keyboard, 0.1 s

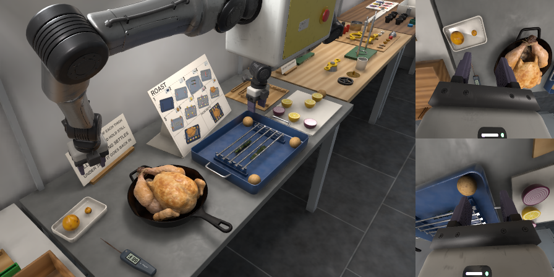R 218 786 1305, 0 100 0, 75 0 66, 56. L -344 645 747, -18 95 25, 82 0 58, 50. Base. Camera 875, 0 60 80, 100 0 0

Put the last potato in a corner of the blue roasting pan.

R> d20 r2 w13 e4
